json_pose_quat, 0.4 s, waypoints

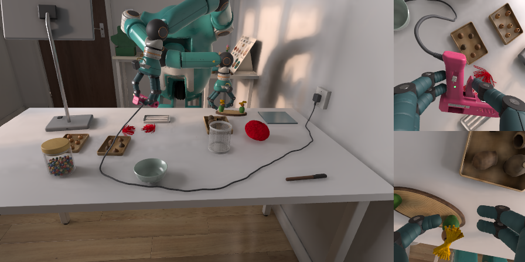R 284 251 39, 0 -1 -100, 44 -90 1, 49, tips 0 -34 130, 12 32 131, -12 32 131. L 601 -47 176, 13 -23 -96, -49 -86 14, 37, tips 0 27 146, 12 -27 147, -12 -27 147. Base. Camera 1417 193 452, -90 -5 -43, -7 100 3
{"right": {"position": [0.284, 0.251, 0.039], "rotation": [0.007, 0.974, 0.227, 0.001], "gripper": 0.049, "thumb": [0.000, -0.034, 0.130], "index": [0.012, 0.032, 0.131], "middle": [-0.012, 0.032, 0.131]}, "left": {"position": [0.601, -0.047, 0.176], "rotation": [0.097, 0.959, -0.248, 0.091], "gripper": 0.037, "thumb": [0.000, 0.027, 0.146], "index": [0.012, -0.027, 0.147], "middle": [-0.012, -0.027, 0.147]}, "base": [0.000, 0.000, 0.000]}

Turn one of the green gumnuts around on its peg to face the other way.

{"right": {"position": [0.284, 0.251, 0.022], "rotation": [0.006, 0.974, 0.228, 0.001], "index": [0.012, 0.033, 0.131]}, "left": {"position": [0.601, -0.047, 0.177], "rotation": [0.098, 0.959, -0.248, 0.091], "gripper": 0.021, "thumb": [0.000, 0.018, 0.144], "index": [0.012, -0.021, 0.146], "middle": [-0.012, -0.020, 0.146]}}
